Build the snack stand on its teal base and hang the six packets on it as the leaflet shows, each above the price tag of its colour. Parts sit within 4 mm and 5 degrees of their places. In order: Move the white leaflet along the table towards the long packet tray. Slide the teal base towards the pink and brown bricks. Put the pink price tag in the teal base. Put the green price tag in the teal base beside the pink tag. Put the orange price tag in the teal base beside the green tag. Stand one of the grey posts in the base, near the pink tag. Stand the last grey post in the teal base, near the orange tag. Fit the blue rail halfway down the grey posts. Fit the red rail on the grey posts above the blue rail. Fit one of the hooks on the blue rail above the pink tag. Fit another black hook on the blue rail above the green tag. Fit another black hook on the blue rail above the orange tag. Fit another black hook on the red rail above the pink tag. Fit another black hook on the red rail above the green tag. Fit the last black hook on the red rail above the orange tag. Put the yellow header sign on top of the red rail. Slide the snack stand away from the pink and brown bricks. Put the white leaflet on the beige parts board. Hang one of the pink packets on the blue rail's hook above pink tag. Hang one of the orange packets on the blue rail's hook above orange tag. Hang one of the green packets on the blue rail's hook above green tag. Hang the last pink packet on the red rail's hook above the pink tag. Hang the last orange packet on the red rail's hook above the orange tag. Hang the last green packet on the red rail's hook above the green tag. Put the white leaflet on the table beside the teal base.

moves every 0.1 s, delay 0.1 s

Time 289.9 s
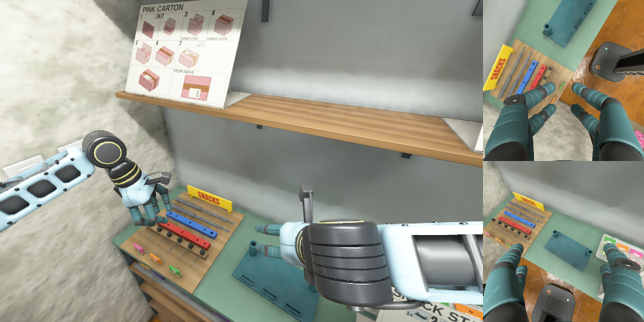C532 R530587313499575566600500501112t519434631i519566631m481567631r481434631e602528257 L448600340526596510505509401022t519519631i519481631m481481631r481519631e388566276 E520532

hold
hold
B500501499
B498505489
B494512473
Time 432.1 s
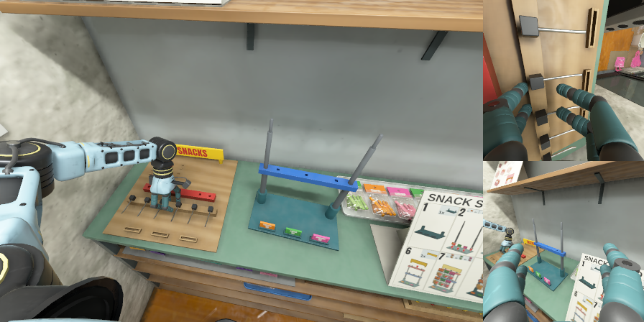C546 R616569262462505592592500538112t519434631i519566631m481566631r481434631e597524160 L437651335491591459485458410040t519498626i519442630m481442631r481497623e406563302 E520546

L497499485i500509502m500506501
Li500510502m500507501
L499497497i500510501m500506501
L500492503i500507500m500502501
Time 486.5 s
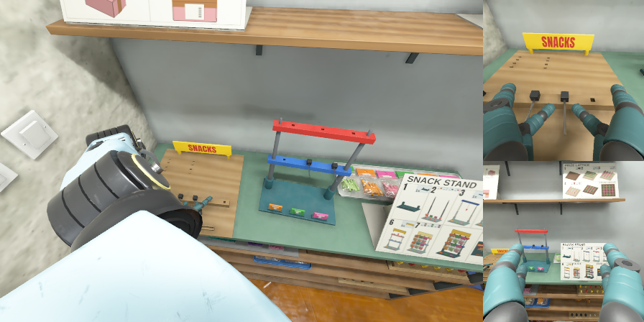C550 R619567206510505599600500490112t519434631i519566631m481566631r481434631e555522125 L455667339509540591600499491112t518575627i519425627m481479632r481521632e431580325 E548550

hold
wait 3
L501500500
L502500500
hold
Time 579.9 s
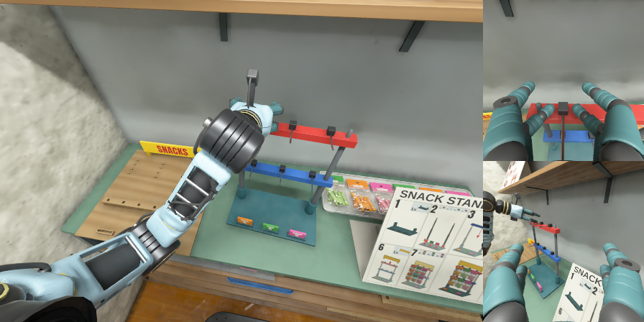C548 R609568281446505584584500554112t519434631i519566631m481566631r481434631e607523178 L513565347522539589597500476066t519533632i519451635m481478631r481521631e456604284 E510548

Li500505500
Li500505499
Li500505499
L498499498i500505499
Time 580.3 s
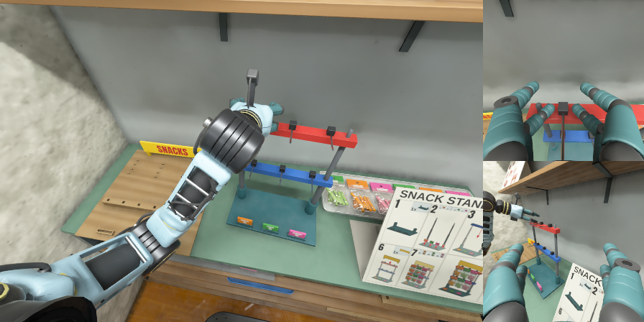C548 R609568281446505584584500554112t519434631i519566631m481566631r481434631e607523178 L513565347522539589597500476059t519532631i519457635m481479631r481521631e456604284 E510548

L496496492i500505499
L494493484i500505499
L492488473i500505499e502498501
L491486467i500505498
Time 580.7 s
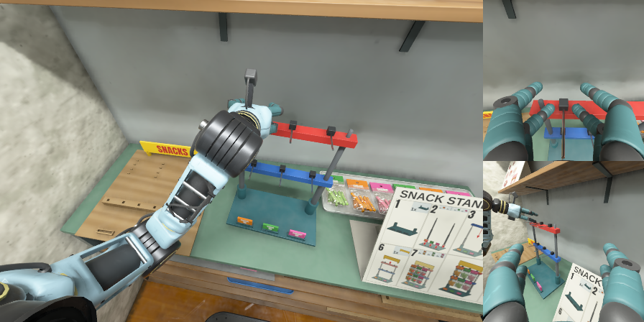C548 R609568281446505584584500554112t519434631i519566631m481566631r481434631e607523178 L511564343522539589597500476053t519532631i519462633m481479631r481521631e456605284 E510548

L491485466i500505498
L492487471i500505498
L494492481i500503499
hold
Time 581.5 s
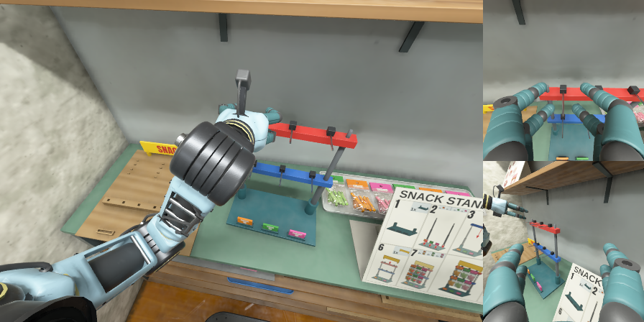C548 R609568281446505584584500554112t519434631i519566631m481566631r481434631e607523178 L508559331522539589597500476047t519532631i519468631m481479631r481521631e458604284 E510548

L461494529499502503500e478500506
L450498537499504505500e469501504
L443507541498508509500e462503500
L442517542496512512500e458504496
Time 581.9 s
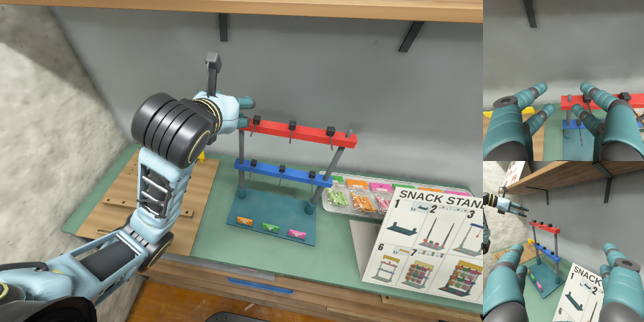C548 R608568281446505584584500554112t519434631i519566631m481566631r481434631e607523178 L494558343524541588596504472047t519532631i519469631m481479631r481521631e451604286 E510548

L445529540495516517500
L449537538494518520500
L452544535493520523500
L454547534493521524500
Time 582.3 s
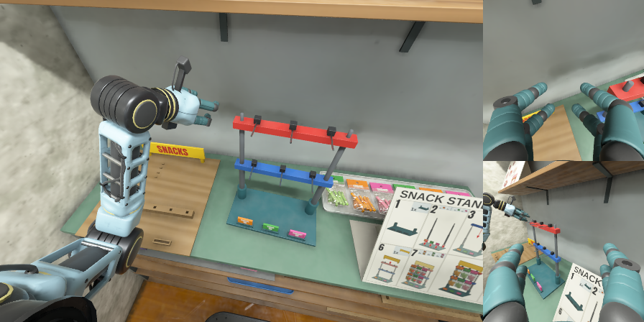C548 R609568281446505584584500554112t519434631i519566631m481566631r481434631e608523178 L476569357531553579585521452047t519532631i519469631m481479631r481521631e436605283 E510548

L455549533493522524500
L455550534492523524500
L455550533492523525500
L456550533492522525500
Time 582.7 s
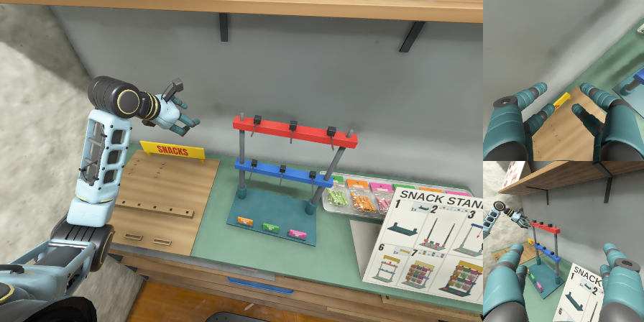C548 R609568281446505584584500554112t519434631i519566631m481566631r481434631e608523178 L460587370532570563559537428047t519532631i519469631m481479631r481521631e423601282 E510548

L456550533492522525500
L457550533492522525500
L457550534493522525500
L458551533493522525500
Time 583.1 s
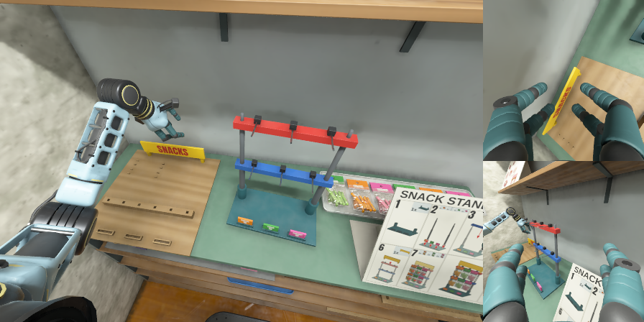C548 R609568281446505584584500554112t519434631i519566631m481566631r481434631e608523178 L444606382524585547523542412047t519532631i519469631m481479631r481521631e416593287 E510548

L461550531493521524500
L466548527494519522500
L476542518496513516500
L486534509499507510500
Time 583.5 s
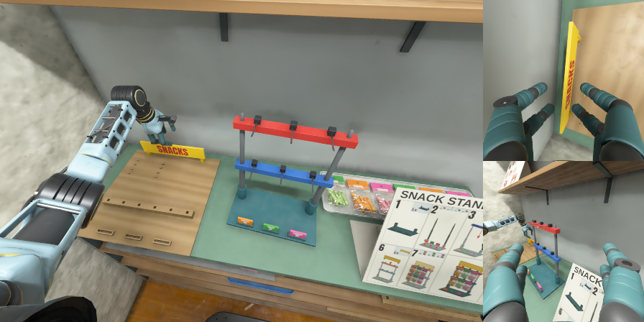C548 R609568281446505584584500554112t519434631i519566631m481566631r481434631e608523178 L430625392511593534489535407047t519532631i519469631m481479631r481521631e420583297 E510548

L494520502
L499509500501501503500
L500502499
L500500499500500501500
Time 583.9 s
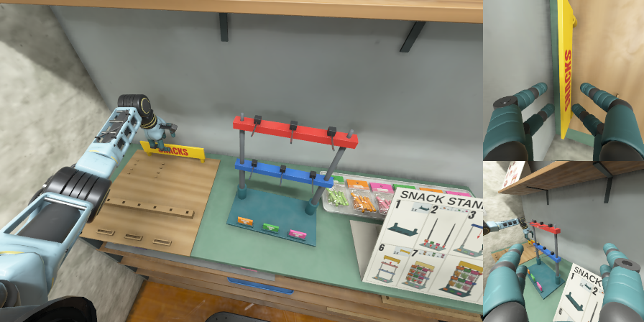C548 R609568281446505584584500554112t519434631i519566631m481566631r481434631e607523178 L427632394506594533483534407047t519532631i519469631m481479631r481521631e423581299 E510548

hold
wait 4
L500499499
L501499500
hold
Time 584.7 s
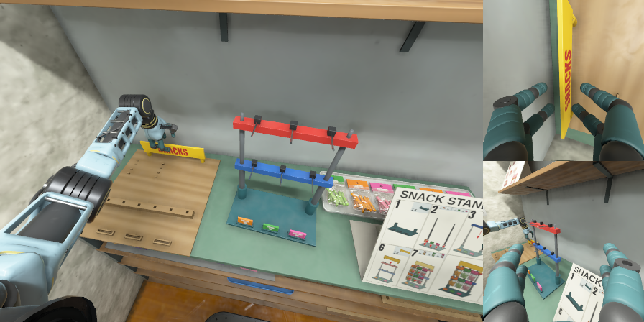C548 R609568281446505584584500554112t519434631i519566631m481566631r481434631e608523178 L427632394506594533483534407047t519532631i519469631m481479631r481521631e424581299 E510548

hold
hold
Lt500491500i500496500m500490500r500493500
Lt500485501m500489500r500485495
Lt500481499m500489500r500485495
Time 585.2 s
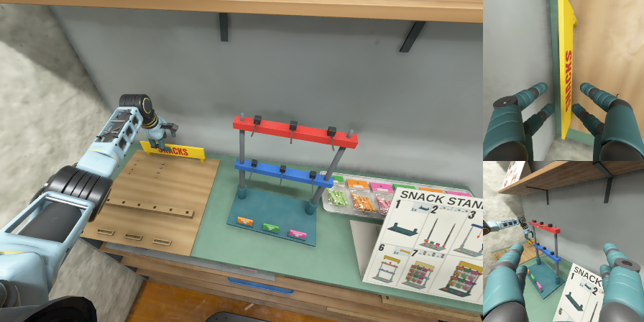C548 R609568281446505584584500554112t519434631i519566631m481566631r481434631e608523178 L428632394506594533483534407046t519530631i519468631m481478632r481520631e424581299 E510548

Lt500481497m500493499r500485494
Lt500480494r500487494
Lt500484495r500490496
Lm500499500
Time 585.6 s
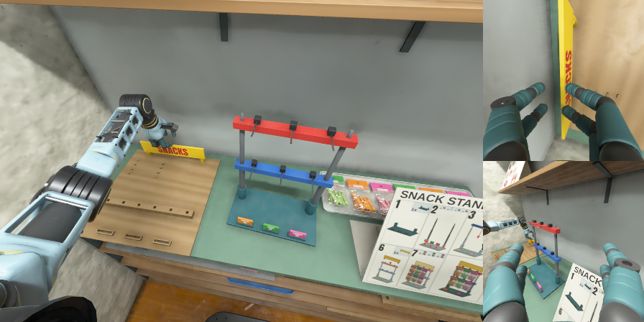C548 R609568281446505584584500554112t519434631i519566631m481566631r481434631e608523178 L428632394506594533483534407026t519507629i519465631m481467631r481503626e424581299 E510548

Lt500496499
hold
hold
L500510498
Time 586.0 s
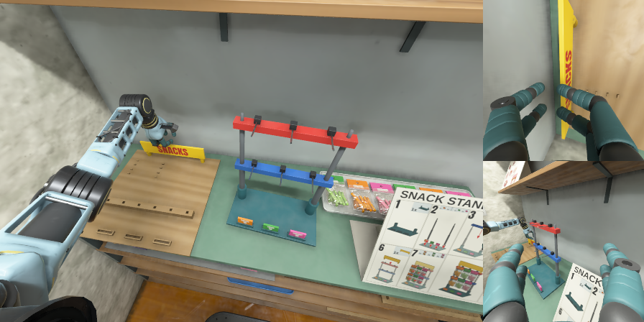C548 R609568281446505584584500554112t519434631i519566631m481566631r481434631e608523178 L428632394506594533483534407016t519498626i519465631m481466631r481497623e424581299 E510548

L501521498
L501526498
L501524499
L500519500
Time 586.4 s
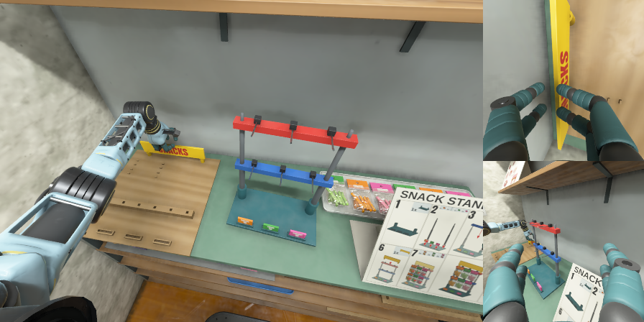C548 R609568281446505584584500554112t519434631i519566631m481566631r481434631e608523178 L428639394506594533483533407016t519498626i519465631m481466631r481497623e425582299 E510548

L500513500
L500507500
L500503499500500500500
hold
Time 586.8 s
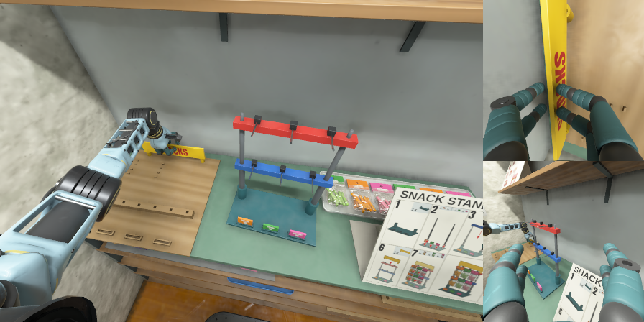C548 R609568281446505584584500554112t519434631i519566631m481566631r481434631e607523178 L428644395506594533483534407017t519498626i519465631m481466631r481497623e428582300 E510548

hold
L499499499
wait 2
Lt500499499i500508500m500507500r500498498
Li500510501m500509501
Li500510501m500509501
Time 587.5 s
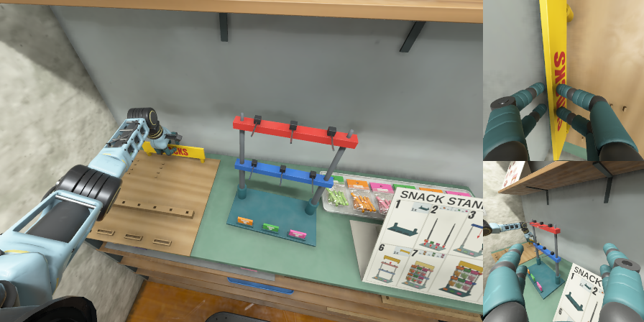C548 R609568281446505584584500554112t519434631i519566631m481566631r481434631e607523178 L428644395506594533483533407016t519497626i519466631m481466631r481497623e428582300 E510548

Li500510501m500509501
Li500511500m500510500
Li500511499m500510500
Lt500499500i500512498m500511499
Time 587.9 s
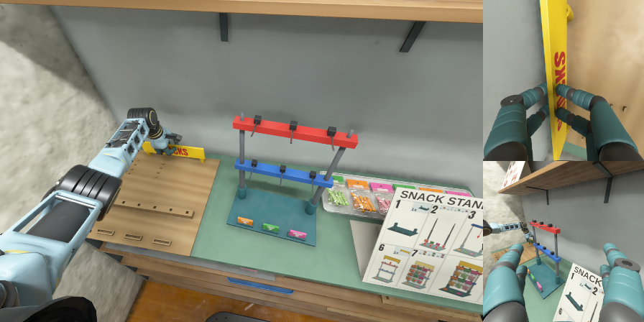C548 R609568281446505584584500554112t519434631i519566631m481566631r481434631e607523178 L428644395506594533483533407004t519497625i519476633m481477632r481496622e428582300 E510548

Lm500512499r500497499
Lt500497499m500511498r500496498
Lt500495498r500494497
Lt500494497r500492496
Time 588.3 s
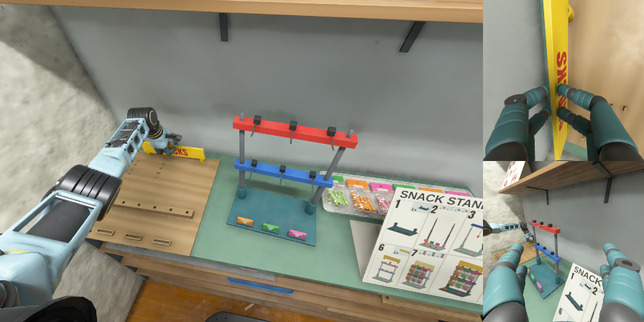C548 R609568281446505584584500554112t519434631i519566631m481566631r481434631e607523178 L428643395506594533483534407003t519498626i519479633m481480633r481497623e428582301 E510548

hold
hold
L499494499
L499488499
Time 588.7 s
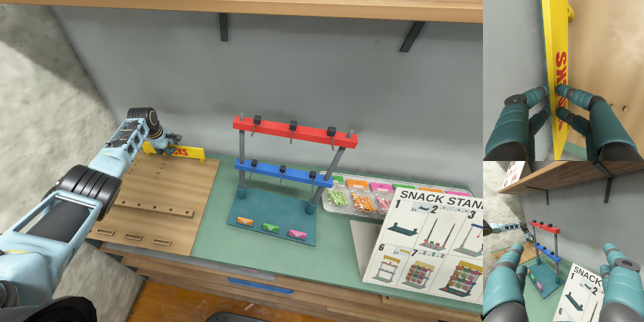C548 R609568281446505584584500554112t519434631i519566631m481566631r481434631e607523178 L428643395506594533483534407002t519497626i519478633m481479634r481496623e428582300 E510548

L500482499
L501478498
L502468496
L504459492
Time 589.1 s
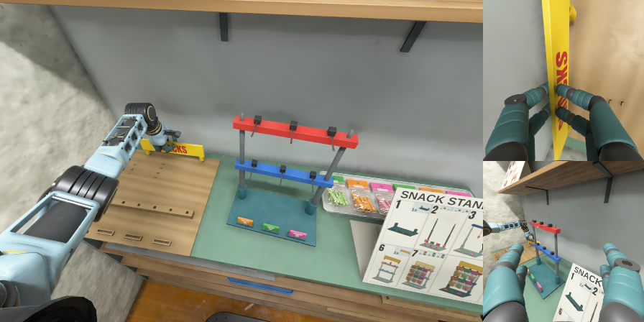C548 R609568281446505584584500554112t519434631i519566631m481566631r481434631e608523178 L428638394506594533483533407002t519497626i519478633m481479634r481496623e426582300 E510548

L512454482
L520454469500501499500
L528457459
L532460452499502499500
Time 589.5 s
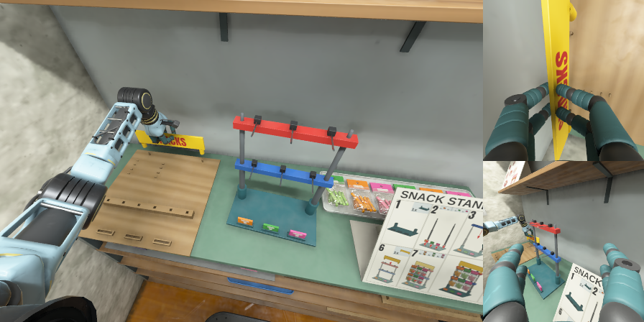C548 R609568281446505584584500554112t519434631i519566631m481566631r481434631e608523178 L432623389506594534483534408002t519497626i519478633m481479634r481496623e420584295 E510548

L533462450
L534463450
L534463451499502500500e494503494
L534463451e489493498
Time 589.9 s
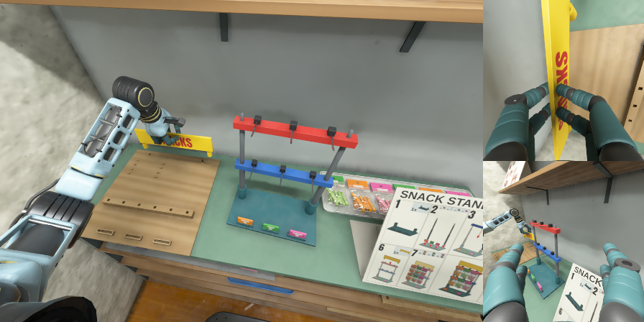C548 R609568281446505584584500554112t519434631i519566631m481566631r481434631e608523178 L444609372507594534482535408002t519497626i519478633m481479634r481496623e414589289 E510548

L534462450e482480502
L534462450498502499500e478470505
L533463450498502499500e481465509
L533463450498502499500e485462511
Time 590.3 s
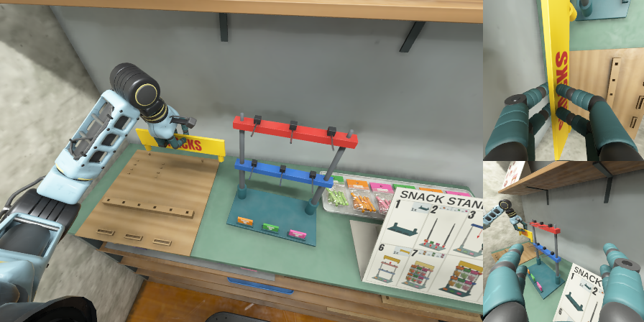C548 R609568281446505584584500554112t519434631i519566631m481566631r481434631e608523178 L457595355506594534480535409002t519497626i519478633m481479634r481496623e408584289 E510548

L533463450498502499500e492460514
L534462450e497457516
L534462450499502499500e505455518
L533462450e509452518
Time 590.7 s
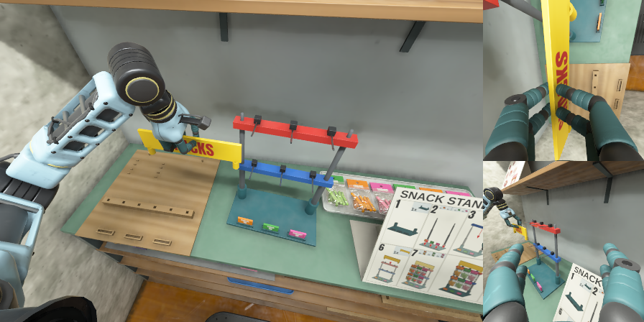C548 R609568281446505584584500554112t519434631i519566631m481566631r481434631e608523178 L470582337507594534478535409002t519497626i519478633m481479634r481496623e405569294 E510548

L534462450499502499500e514449518
Re500500500 L536462452e520443516
L541462458498502499500e529439515
L546462466e535434510
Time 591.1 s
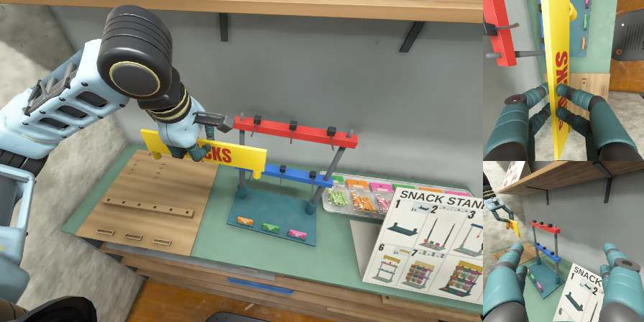C548 R609568281446505584584500554112t519434631i519566631m481566631r481434631e608523178 L483568320508594534476535409002t519497626i519478633m481479634r481496623e410551300 E510548

L553465480e541433504
L558468495e547440500
L561473511500501499500e553458501
L560477522e556474502
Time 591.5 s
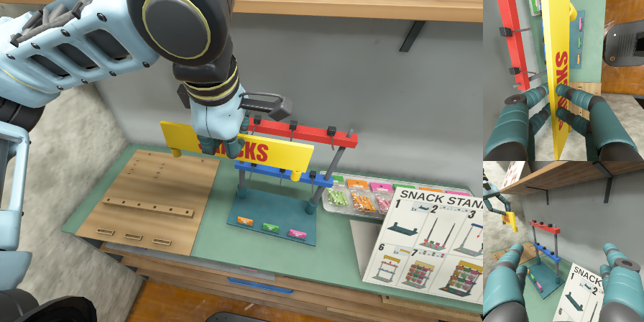C548 R609568281446505584584500554112t519434631i519566631m481566631r481434631e607523178 L501556312508594532475533409002t519497626i519478633m481479634r481496623e425528303 E510548

L556482528
L549485530
L538490530
L527494528
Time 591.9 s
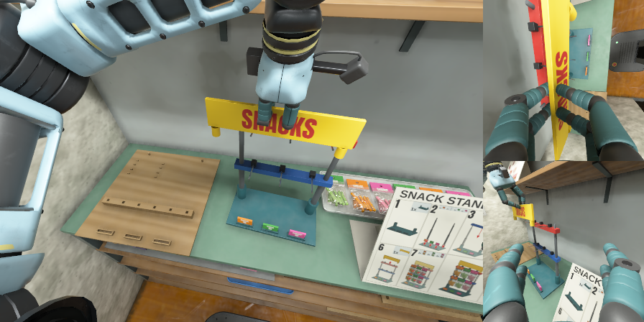C548 R609568281446505584584500554112t519434631i519566631m481566631r481434631e607523178 L521549321508595531474532409002t519497626i519478633m481479634r481496623e444521304 E510548

L518497526
L512499524
L510499522
L508500519
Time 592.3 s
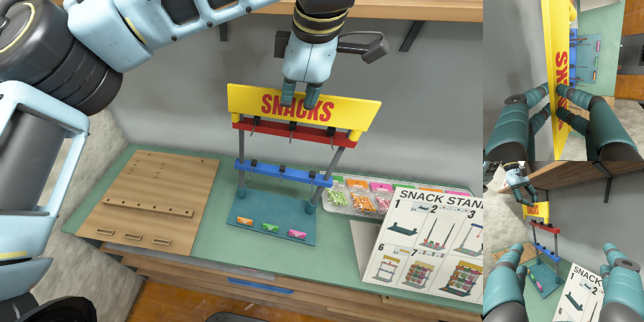C548 R608568281446505584584500554112t519434631i519566631m481566631r481434631e607523178 L530548331508594532474533409002t519497626i519478633m481479634r481496623e453521304 E510548

L505499513
L502499506
hold
hold
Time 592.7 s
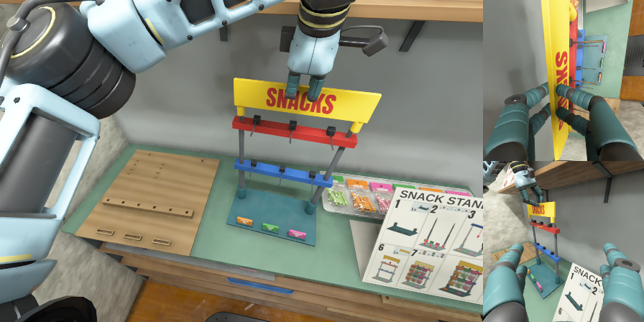C548 R608568281446505584584500554112t519434631i519566631m481566631r481434631e607523178 L532548337509594532475533409002t519497626i519478633m481479634r481496623e456521303 E510548

hold
hold
hold
L499500500502500500500
L499501502504499500500
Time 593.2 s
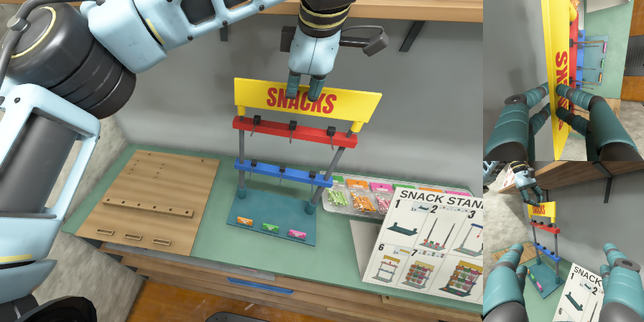C548 R609568281446505584584500554112t519434631i519566631m481566631r481434631e607523178 L532548337509594533475534409002t519497626i519478633m481479634r481496623e456522304 E510548

L498501503505499500500
L498500503504499499500
L499500501503500499500
hold
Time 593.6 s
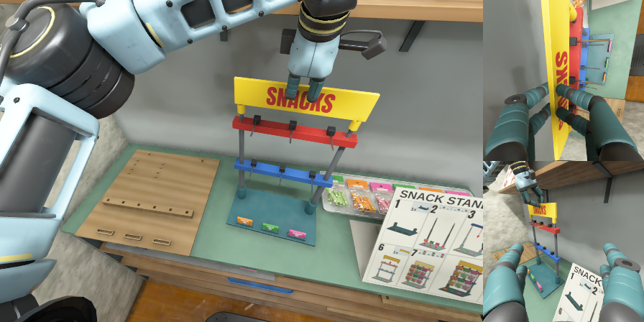C548 R608568281446505584584500554112t519434631i519566631m481566631r481434631e607523178 L532548338509592537475538411002t519497626i519478633m481479634r481496623e456521304 E510548

hold
L498499499
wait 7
L498499498
hold
L497499499
hold
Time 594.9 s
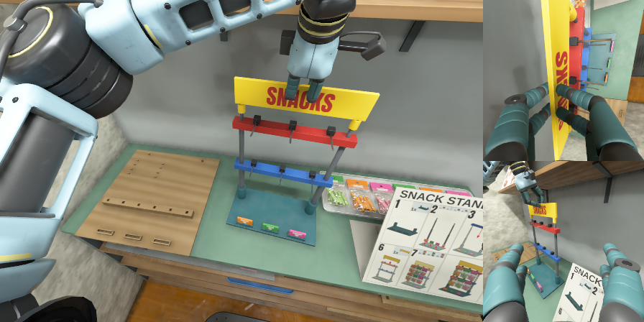C548 R608568281446505584584500554112t519434631i519566631m481566631r481434631e607523178 L532548338509592538475540412002t519497626i519478633m481479634r481496623e455522304 E510548

hold
hold
hold
L500501499500500501500
L500502499499500501500
